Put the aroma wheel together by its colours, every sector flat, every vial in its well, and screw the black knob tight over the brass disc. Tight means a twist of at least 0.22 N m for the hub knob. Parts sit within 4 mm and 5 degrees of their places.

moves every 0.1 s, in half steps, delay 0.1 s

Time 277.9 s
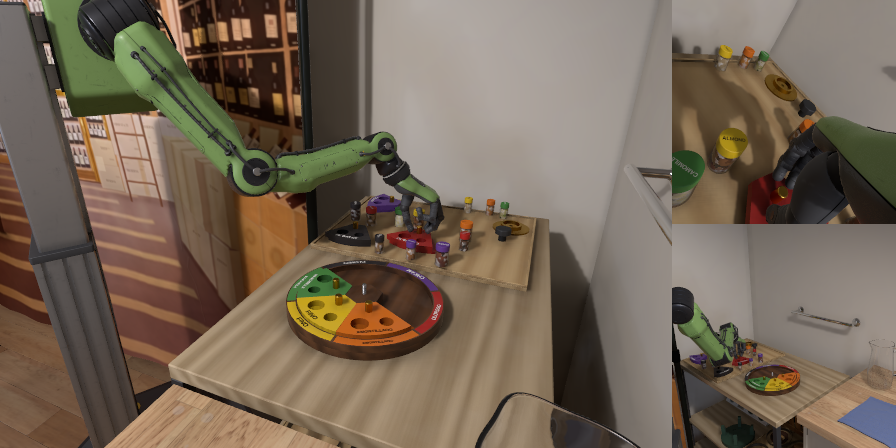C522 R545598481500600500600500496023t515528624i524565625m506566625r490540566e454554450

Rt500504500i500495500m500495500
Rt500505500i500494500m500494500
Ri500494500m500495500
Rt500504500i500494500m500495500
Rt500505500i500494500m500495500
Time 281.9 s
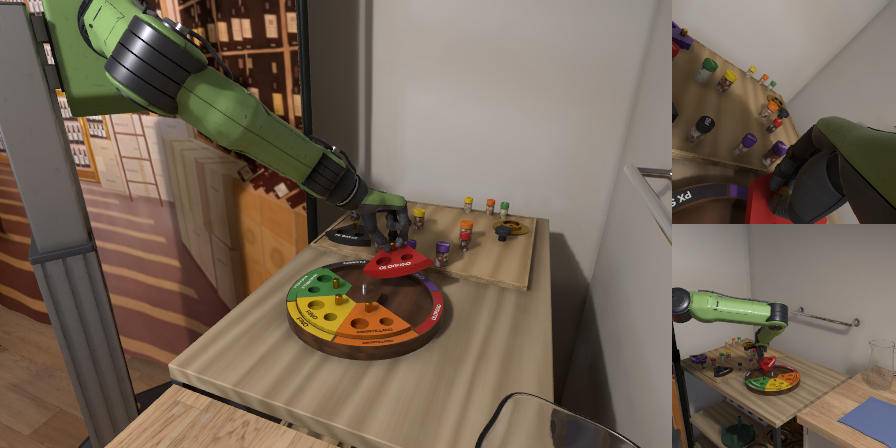C522 R522585432527596501580477556003t515537624i524553625m506556625r490543556e444502379

R504494481492462513500
R503492479492462513500
R503490477492464513500
R503486477492464513500
R503482475493462511500
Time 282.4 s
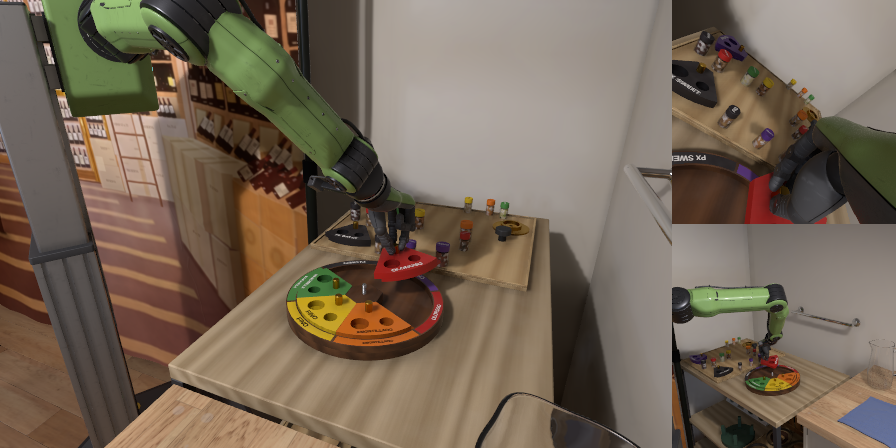C522 R523583426516599501558490581003t515537624i524553625m506556625r490543556e455487385

R502478473493460509500
R500474472493460509500
R500470470495460509500
R498468468497460506500
R497466466497460504500
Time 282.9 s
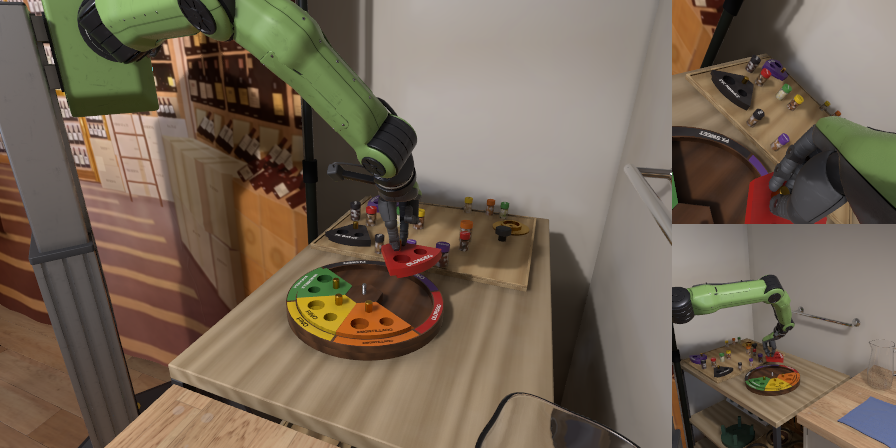C522 R523577419508600499527498596003t515537624i524553625m506556625r490543556e462481391

R497462464498460502500
R495460464498460502500
R495460466500462500500
R496462468500466500500
R496468472500472498500
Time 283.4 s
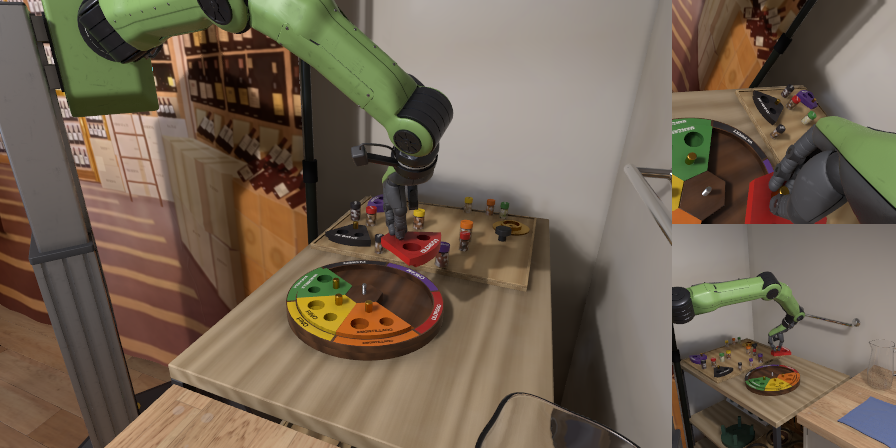C522 R522568410507600501492499600003t515537624i524553625m506556625r490543556e466478396

R495474478500478500500
R496486486500486500500
hold
hold
hold
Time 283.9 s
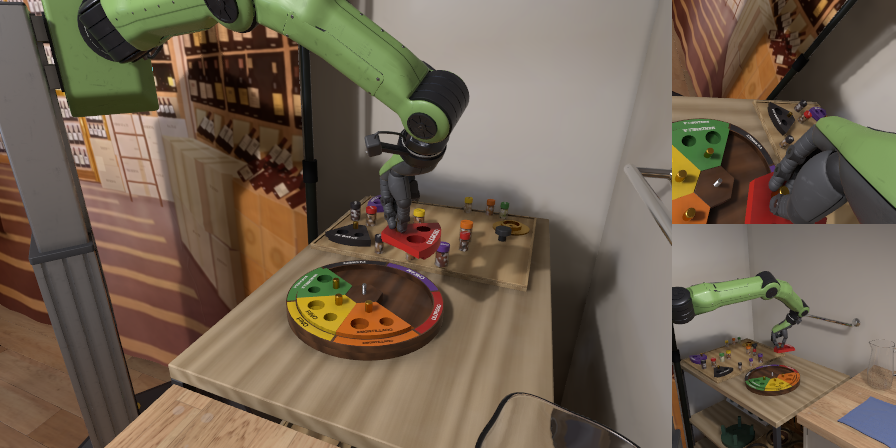C522 R521563406508600503479499598003t515537624i524553625m506556625r490543556e468478398

R500504502
R500514502e500516500
R500530500e500532500
R500544500e500546498
R502554500e500548498
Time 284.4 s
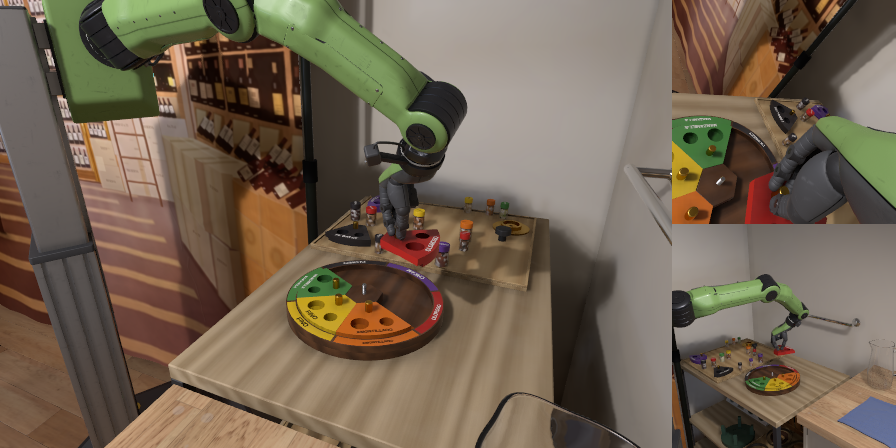C522 R521568406508600502479499598003t515537624i524553625m506556625r490543556e468481398

R502558500e500548498
R500552500e500548498
R500550500e500548498
R502548500e500546500
R502548500e500546500
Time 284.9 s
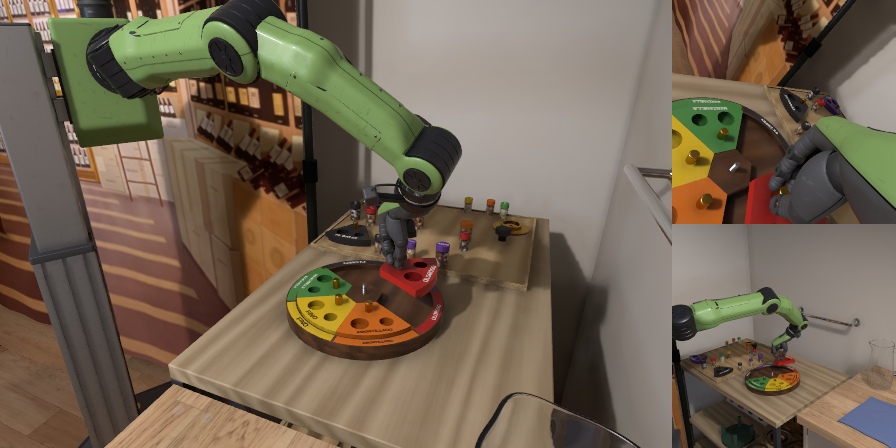C522 R521581406508600502479500598003t515537624i524553625m506556625r490543556e468494398

R502540500e500546500
R502528502e500538500
Ri498495499m500493497
hold
hold
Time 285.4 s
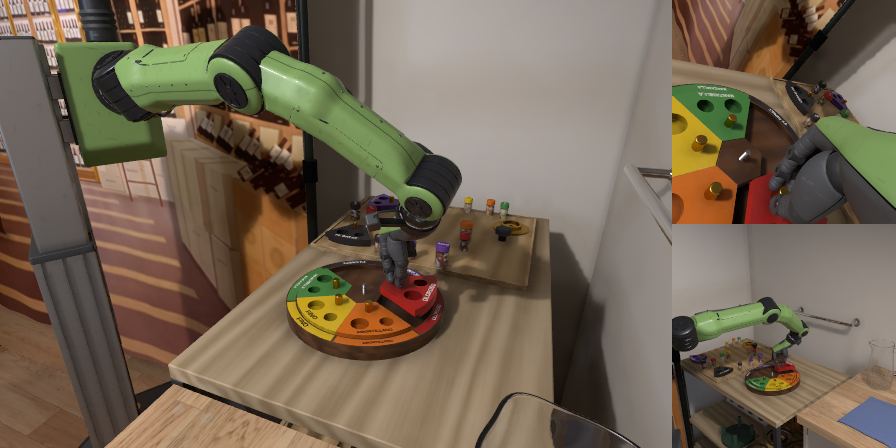C522 R521589406507600503479499598004t515537624i524554626m506556625r490543556e468504398

R498500500
hold
hold
R498500500500498500500
R498500498498496500500
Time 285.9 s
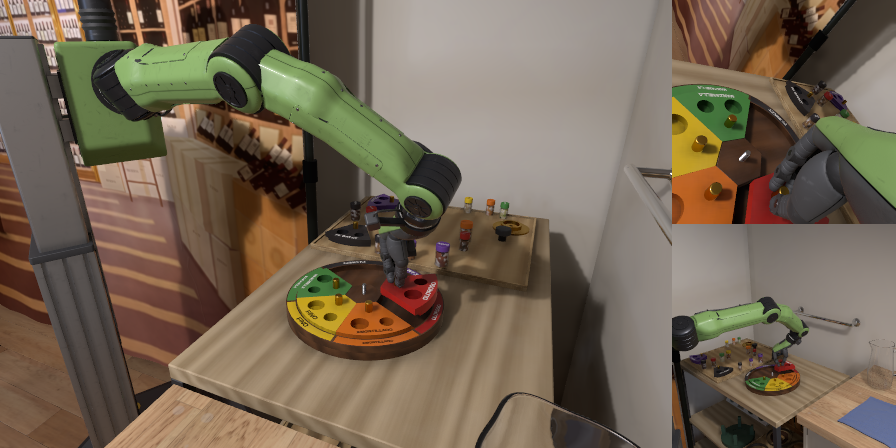C522 R521589406507600502479499598004t515537624i523554626m506556625r490543556e468504398

R498500498498494500500
R498502498498494500500
R496510501498496498500
R496516501497498496500
R496518503497500496500
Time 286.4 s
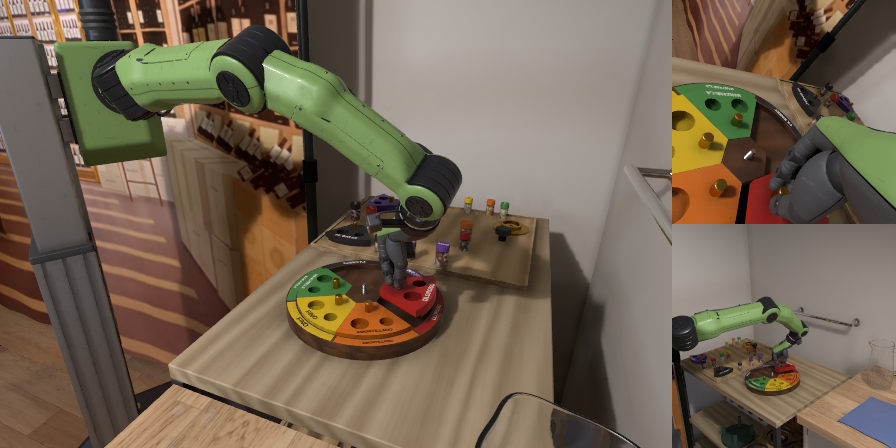C522 R521590406508600501475501597004t515537624i523554626m506556625r490543556e469504399

R498516502497500496500
R498514502497500496500
R498512500
R496508501
R494504501
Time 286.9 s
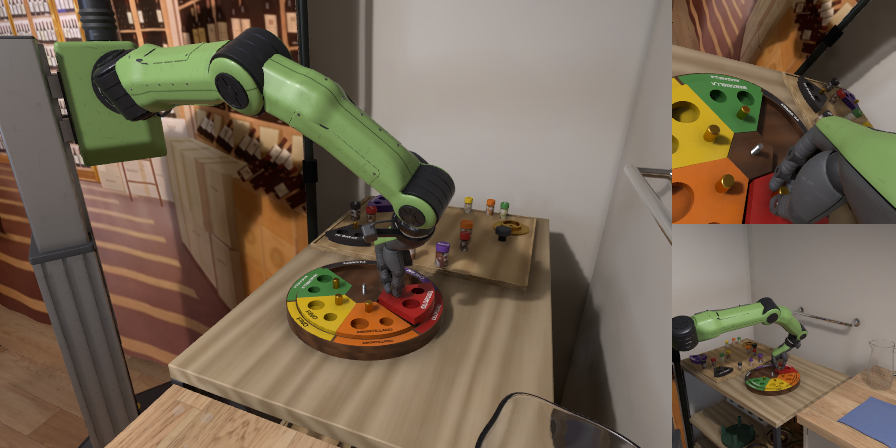C522 R520594406510599499475503597004t515537624i523554626m506556625r490543556e469504398

R494500501502500502500
R494500503
R496500503
R498502502
R498504502
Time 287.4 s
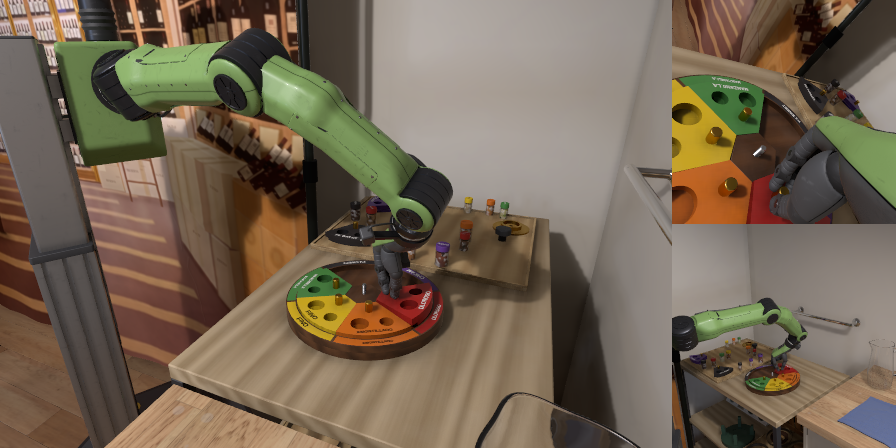C522 R519595406510600501475502597003t515536624i523554626m506556625r490543556e468505398

R496508503498500498500
R496510501
R498510500498500498500
R498508502
hold
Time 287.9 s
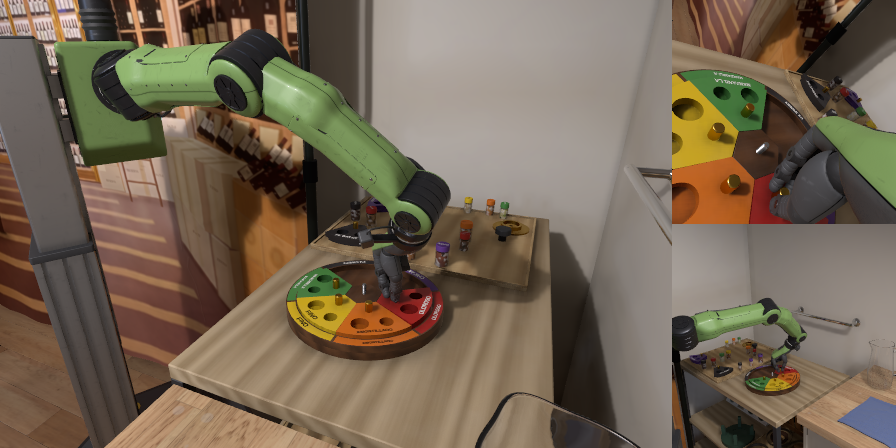C522 R519596406511599499475504597004t515536624i523553626m506555625r490543556e468505398

hold
Rt500512496i500497498m500495497
R496502501t500506498i500498499m500498498
R496500501t501500500i500501500m500501500
R496498501500500502500t500499500i500502500m500502500
R498496500t500498500i500503500m500502500
R500494500t500497500i499504501m500503500
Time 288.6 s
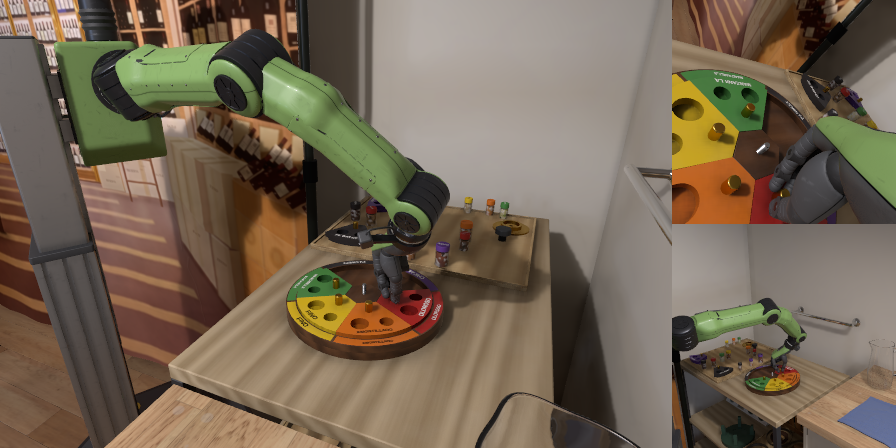C522 R519596406511599499475504597007t514533625i523553625m506557625r490543556e468505398

R500494500t501492499i499512500m500509500r500499503
R500496500500500500500t501493500i500512500m500509500r500499505
Rt501496500r500499505
R500500500r500499505
Rr500499504
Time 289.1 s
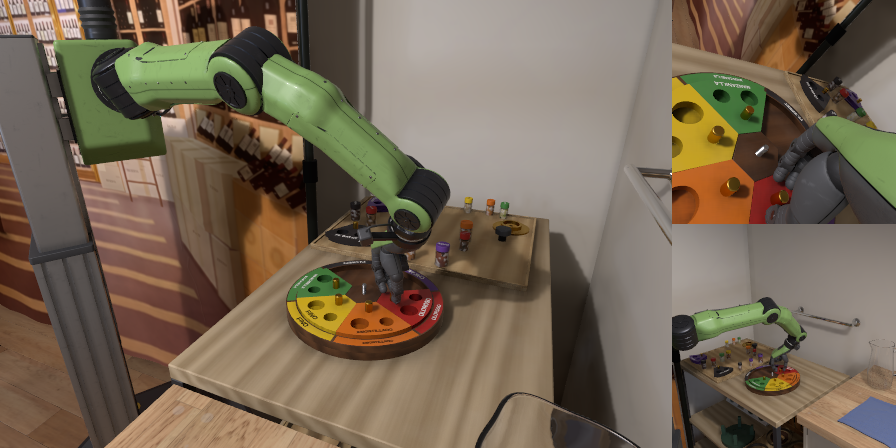C522 R519596406510599499475504597026t515526624i523567625m506567625r490542561e468504398

R500498502m501500500r500499504
R500492502r500499502
R500480500e500486500
R500466500e500470500
R498454500e500458500
